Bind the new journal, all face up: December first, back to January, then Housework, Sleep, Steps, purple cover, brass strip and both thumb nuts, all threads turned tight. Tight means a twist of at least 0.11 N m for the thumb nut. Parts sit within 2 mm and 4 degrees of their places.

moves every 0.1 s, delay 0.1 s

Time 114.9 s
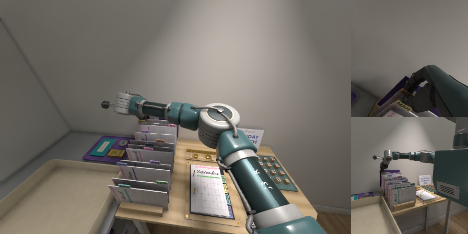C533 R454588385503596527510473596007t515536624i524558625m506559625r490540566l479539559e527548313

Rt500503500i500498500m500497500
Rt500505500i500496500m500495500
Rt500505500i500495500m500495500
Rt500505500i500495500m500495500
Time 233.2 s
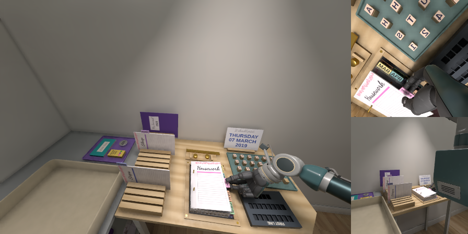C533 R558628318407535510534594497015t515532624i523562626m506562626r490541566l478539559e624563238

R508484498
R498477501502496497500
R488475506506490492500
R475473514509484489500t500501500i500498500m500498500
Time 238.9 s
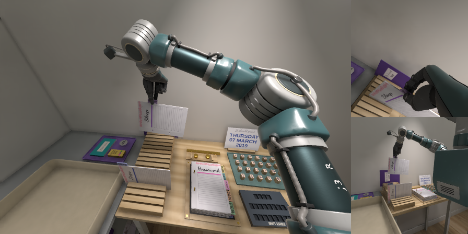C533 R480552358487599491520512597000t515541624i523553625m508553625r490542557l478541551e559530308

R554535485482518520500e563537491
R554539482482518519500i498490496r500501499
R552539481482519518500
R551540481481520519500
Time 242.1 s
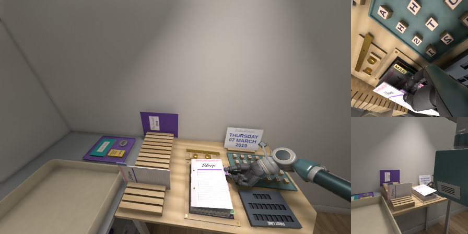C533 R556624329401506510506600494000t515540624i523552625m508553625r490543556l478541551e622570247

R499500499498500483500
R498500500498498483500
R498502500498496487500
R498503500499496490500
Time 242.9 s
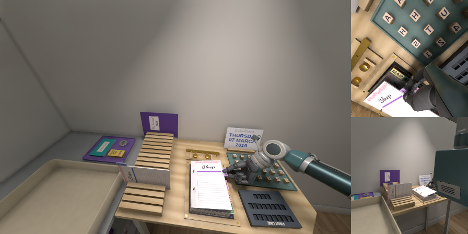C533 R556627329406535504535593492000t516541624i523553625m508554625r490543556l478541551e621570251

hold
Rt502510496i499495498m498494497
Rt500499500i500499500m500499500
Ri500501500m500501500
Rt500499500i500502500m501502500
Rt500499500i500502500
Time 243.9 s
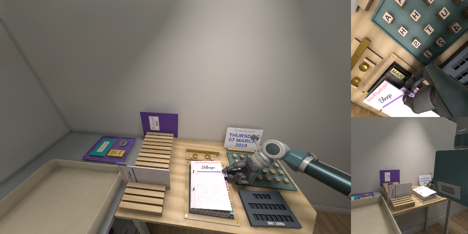C533 R556627329406535504535593492012t515534624i524560625m507561625r490542559l478540554e621570251

Rr500498505
R499500498500501501500r500500504l500500502
R500501498500504502500m499500500r500500504
R503502498500505502500t500500501
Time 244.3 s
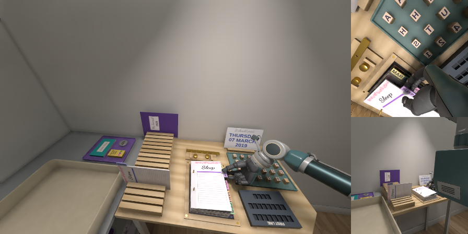C533 R556627329406534506533594491014t515533624i524561626m507562625r490540564l478540557e621570250

R507501497500504502500r500500502l501500502
R512499497
R516497497
R514491497l500499501
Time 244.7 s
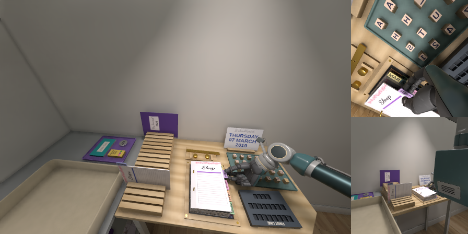C533 R561627328406532510531595490014t515533625i524561626m506562626r490540566l479540559e622569247

R508483498
R498477499503496497500
R486475500506490492500
R470475501509484488500t500503499i500498499m500499499e497499516
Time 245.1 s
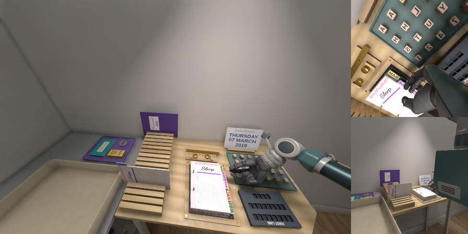C533 R561619328407536505536593496014t515533625i524561626m506562626r490540566l478539559e622567247

R453474502511481487500t500508498i500496499m500497499r500500499l500500499e493499529
R442474502512480486500t500502500i500499500m500499500r499500500l501500500e489501538
R438475502512480486500t500505499i499498500m500498500r500500499l501500499e484504545
R437475502512480486500t500497501i500501501m500499501r500500501l500500501e477502553
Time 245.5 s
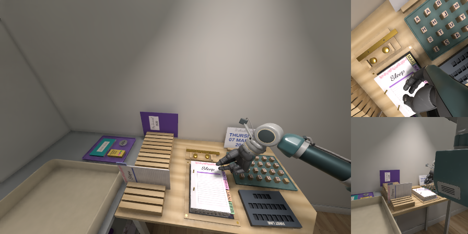C533 R540609328417555487551582524007t515537624i523559625m506560625r490540565l479539559e618568262

R437476501512480486500
R437475500513479485500
R437474498514478485500
R436474495514478485500t500499500
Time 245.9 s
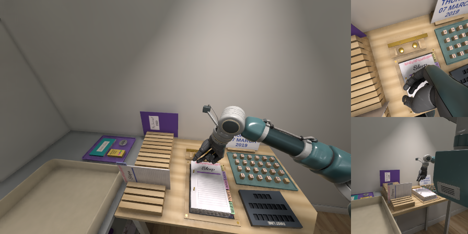C533 R515599328438575477555563555009t515535624i524560626m506559626r490540566l478539560e603564287

R436475492514478485500
R436477489515478484500e439470544
R436480487515479484500
R435483485515479485500e430461528
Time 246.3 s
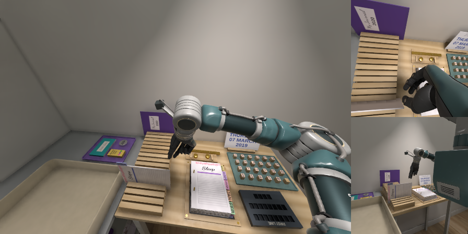C533 R490590324464591479545536582010t515534624i524560626m506559626r490540566l478539560e576552307

R434489485514479485500e428455518
R438494487514480485500e429452507
R444500489513481486500e434465501
R453504493511484489500e446482499
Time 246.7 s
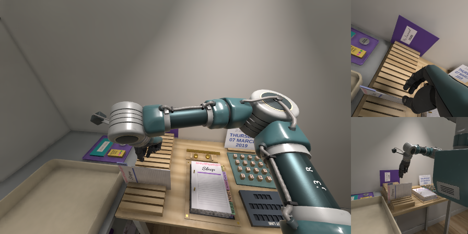C533 R465588320490599492523510597010t515534624i524560626m506559626r490540566l478539560e547535311

R464507496509487491500e457493498
R477506498506492494500e472497498
R490503499503496498500
R498500499
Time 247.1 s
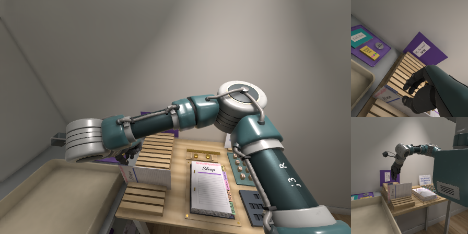C533 R455591319501600500510500599010t515534624i524560626m506559626r490540566l478539560e534532311

hold
hold
hold
R489505500
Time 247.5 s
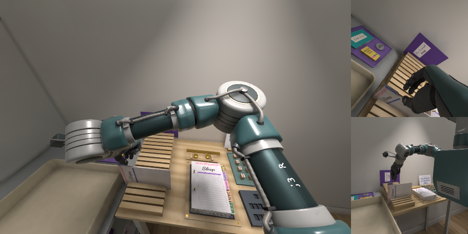C533 R455591319500600500510500599010t515534624i524560626m506559626r490540566l478539560e534533311

R480511502
R479516502
R486518501
R493517500
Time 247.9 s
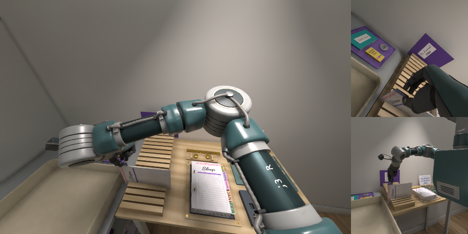C533 R448597320500600500510500599010t515534624i524560626m506559626r490540566l478539560e527536311

R498514499e497514503
R500508499e501515504
R500503499e500513503
hold
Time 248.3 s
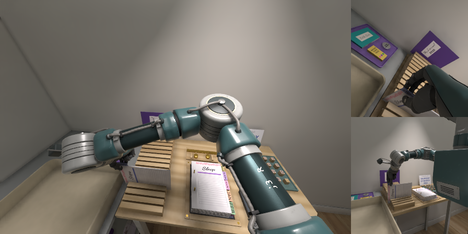C533 R447601320500600500510500599010t515534624i524560626m506559626r490540566l478539560e526542312

hold
R500500498
Rt500505500i500493500m500494500
hold
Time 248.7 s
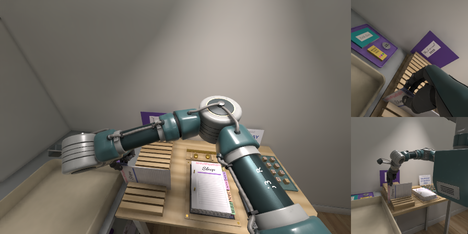C533 R447601320500600500510500599008t515535624i524558626m506558626r490540566l478539560e526542312

Rt500505500i500492499m500494499
Rt500503500m500496499
Rt501509497i499495498m500496498r500500499l501500499
Rt502518493i497492497m500493496r500500497l501500497
Rt503524489i497489495m499490494
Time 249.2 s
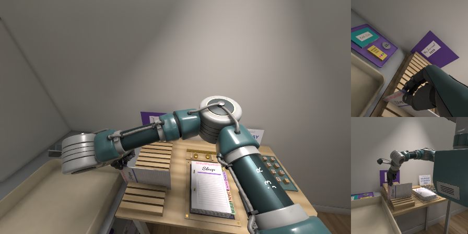C533 R447601320500600500510500599000t515539625i524553626m506553626r490540566l479539559e526542312

Rt502522490i497488495r500500497l501500497
Rt502522491i497487495m499489495r500500497l501501497
Rr500500497
Rr500500497l500500498
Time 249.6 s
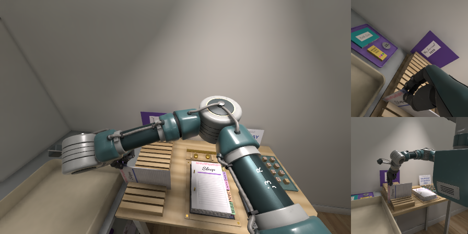C533 R447601320500600500510500599000t515539624i525552626m507552625r490540561l479540555e526542312

Rt503523490r500500497l500500498
R501500499
Rr500501498l500501498
hold
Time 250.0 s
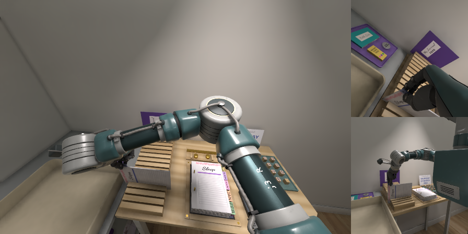C533 R448601320500600500510500599000t516539624i525552626m507552625r490541558l479540552e526542312

hold
R500486499r499501499l500501499
R501470498
R505455498e507470493
R510447498r500501499e513450485
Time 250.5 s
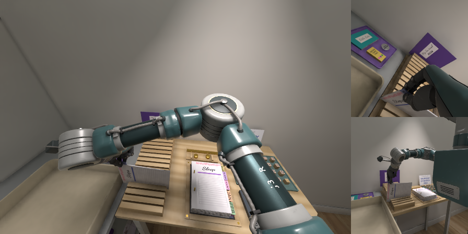C533 R448593320500600500510500599000t516539624i525552626m507552626r490542557l478541551e528536311

R516442497e519441479
R521441496e525447477
R523442496e526461480
R524448497498502501500e527476486
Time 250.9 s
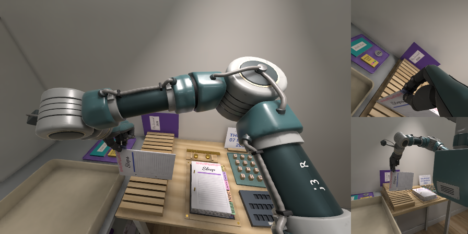C533 R455569319500600500510500599000t515539624i525551626m507552626r490542556l478541551e537514302

R530471502490509507500e536498498
R537498508483516514500e548518508
R548518513480519517500e560532510
R555524514481518516500e567537504
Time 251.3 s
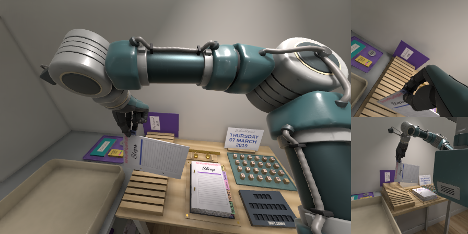C533 R469560321485598485524518595000t515539624i525551626m507552626r490542556l478541551e557519303

R558527512482518515500e568540497
R557528512483518514500e566541489
R556530512482519515500
R556532512481519515500t504524490i496490496m498489493r500501499
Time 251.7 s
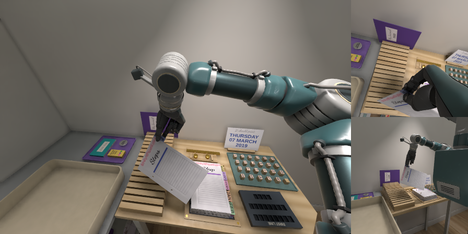C533 R492571326457585469540549577000t515539624i525551626m507553626r490542556l478541551e584536299

R556532512481520516500
R556532511482522517500
R556532509482522517500
R556532509482521516500
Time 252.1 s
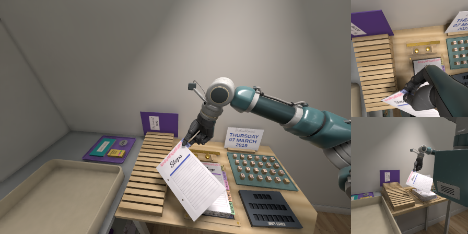C533 R517585331425557467543580542000t514540624i523551626m506553625r490543556l478541551e606553284

R555533509484520515500
R554533508485519514500
R553532507486518514500
R551532507487518514500
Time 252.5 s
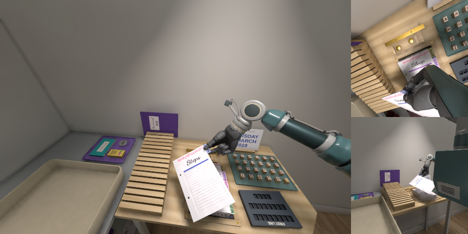C533 R537597335409535479533593515000t514539624i523551626m506553625r490543556l478541551e616563268

R544530506487517513500
R535527504488516513500
R521520502491513511500
R510513500493510508500
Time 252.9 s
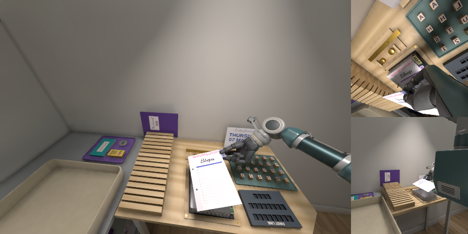C533 R554608339401514498514599491000t514539624i523551626m506553625r490543556l478541551e619567260

R502506499496505504500
hold
hold
R498499499500500500500
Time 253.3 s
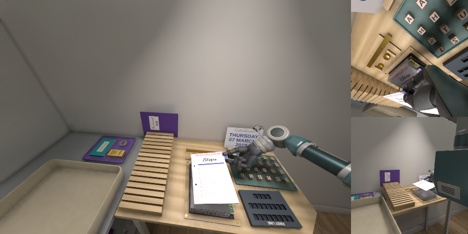C533 R556611339400509504508599486000t514539624i523551626m506553625r490543556l478541551e619568259

R498500499
R499507499500502499500
R499514499500503498500
R499518499500503498500
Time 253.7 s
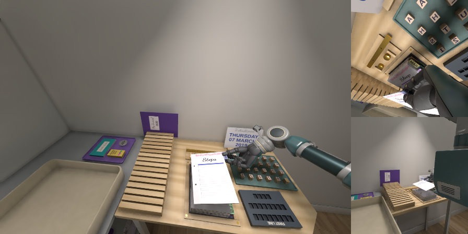C533 R556614340401510506509599486000t514539624i523551626m506553625r490543556l478541551e619569259

R500519499500503498500e500499500
R501517499501502498500e500500499
R502513498503501498500
R502510498502501499500t506524489
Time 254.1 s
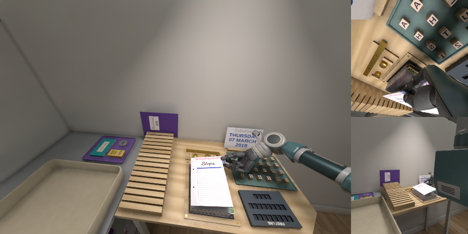C533 R556621340401512509511599487000t514539624i523551626m506553625r490543556l478541551e619569258

R502505498
R502503499
R502502499
hold
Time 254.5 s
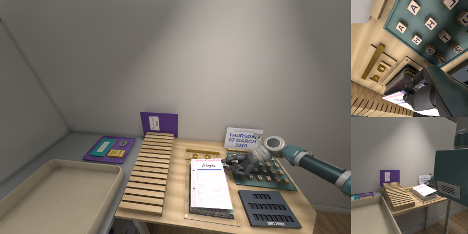C533 R557624339401512510511599488000t514539624i523551626m506553625r490543556l478541551e619570258

hold
hold
R500500500502500498500
R500502500504500496500
R500502500504498494500
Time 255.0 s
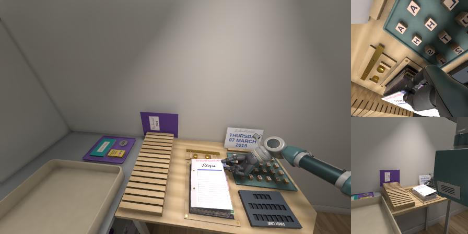C533 R557624339401514510513599490000t514540624i523551626m506553625r490543556l478541551e619570258

R499502500504496492500
R499501500504496490500
R498501500504497489500
R498499499502498492500
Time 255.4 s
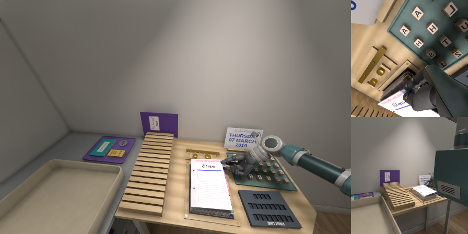C533 R557626339403525507525597496000t515540624i523552626m506553625r490543556l478541551e619569258

R499499499
R499500499500500499500
hold
R499499499
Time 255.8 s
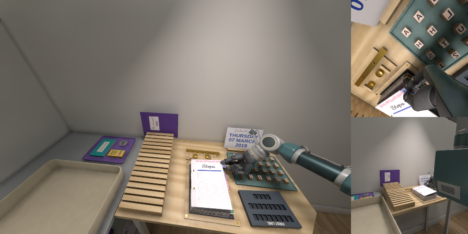C533 R557626340405530506530595498000t515540624i523553626m506553625r490543556l478541551e619569259

hold
hold
R499499499t504522490i497487494
R498499499
hold
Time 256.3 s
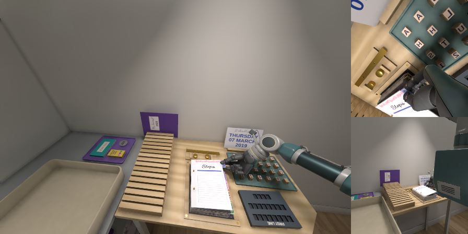C533 R557626340405530506530595498000t515540624i523552626m506553625r490543556l478541551e619569259

R499499499
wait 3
R499499499500501500500
hold
R500500498500501500500
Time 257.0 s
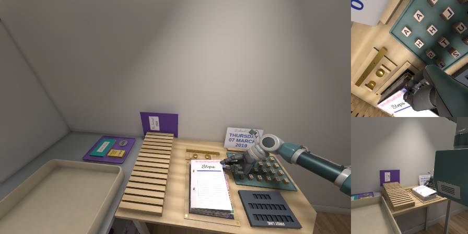C533 R557626340405530507530595498000t515540624i523552626m506553625r490543556l478541551e619568258

R499500498500501500500
R499499499500501500500
hold
hold
R498499499
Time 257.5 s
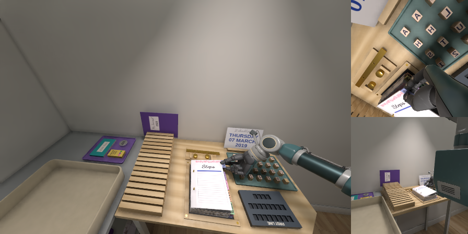C533 R557626340405530508530595497000t515540624i523552626m506553625r490543556l478541551e619568258

R498499499500501500500
hold
R500500498
hold
R499499499
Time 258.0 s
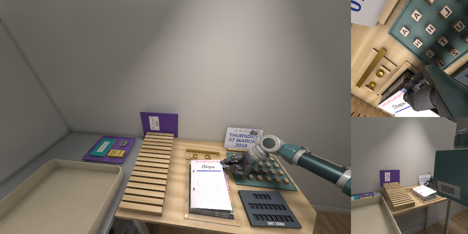C533 R557626339405530509530595497000t515540624i523552626m506553625r490543556l478541551e620568257

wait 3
R498500499500501500500
R498500499500502500500
R499499499500502500500t503521491
R500499498500502500500
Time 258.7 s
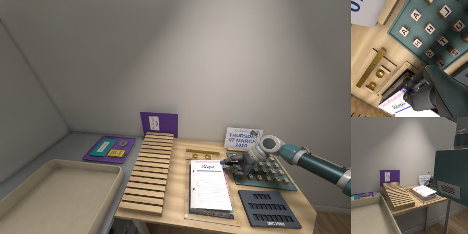C533 R556626339405530511530595496000t515540624i523552626m506553625r490543556l478541551e620568257

R499499499500502500500
hold
hold
hold
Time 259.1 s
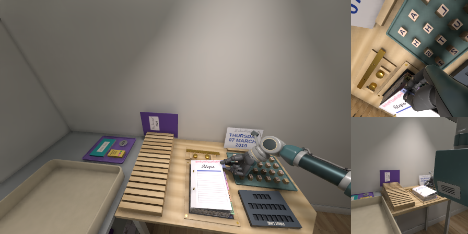C533 R557626340405530512530595495000t515540624i523553626m506553625r490543556l478541551e620568257

Rt502511496i499494498m500494497
Rt501500500i500499500m500499500
Rt500499500i500501500m500501500
Rt500499500i499501500m500502500
Rt500499500i500503500m500502500
Rt500498500i500503500m500503500
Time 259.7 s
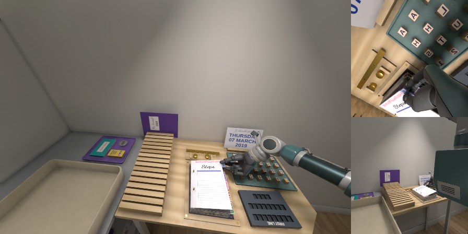C533 R557626340405530512530595495002t515538624i523555626m506556626r490543556l478541551e620568257

Rt500494500i500509500m500506500r500498504l500500502
Rt500495500i500506499r500499504l500499503
Ri500503499r500498507l501498506
hold
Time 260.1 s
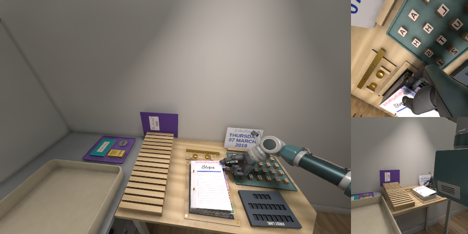C533 R556626340405530512530595495014t515533624i523562625m506562626r490541560l478540554e620568257

R499500499498501498500r500499505l500500503
R500500499493501494500r500500502l500500502
R502499499491500493500r500500502l500500502
R507499499493500495500
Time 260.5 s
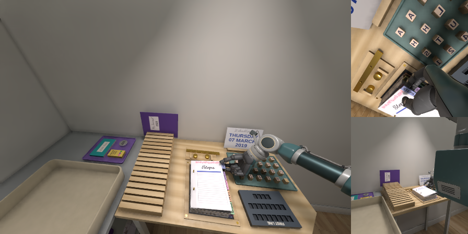C533 R558627339408538510536592487014t515533624i523562625m506562626r490540565l479539559e619568259

R512499498496500497500m501499499
R516497497
R514491497
R509484497
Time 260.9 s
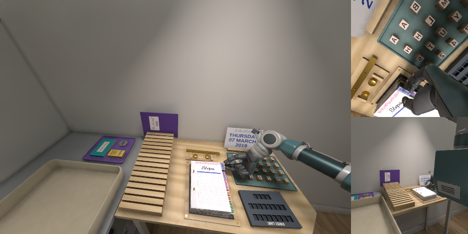C533 R563625339409539509538591484014t515532624i523562625m507561625r490540566l479539559e619567258

R501479502504496498500
R494481507509490494500
R484480516513484489500t500501500e494493518
R472475527517479485500t501506498i500497499m499497499r500500499
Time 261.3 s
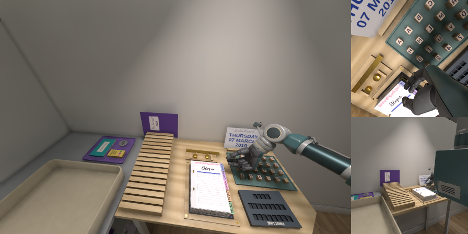C533 R562617342411546502546589500014t515533624i523562625m507561625r490540566l479539559e618565261

R460469533518477483500t500501500i500498500m500498500r500500501
R452467532517478483500t500504499i500498499m500498499r499500500
R449465527516479483500t501510497i499495498m500496498r500500498l500500498
R447463520516479484500t500499501i500499501m500499501r500500501l500500501e472482539
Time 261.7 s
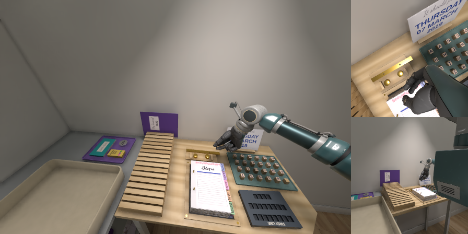C533 R544605354427568489560571538004t516539623i523558624m506558624r490540565l478539559e609560279

R445461512515479484500t500499500i500501500m500500501r501500500l501500501e470478536
R444460506515479483500t500507498i500497499m499496499r500500498l501500499e468475533
R445459505514478482500t500497501i501500500m500501500r500500501l501500500e463472532
R446458506514477482500m500502501r500500501l500500501e458469530
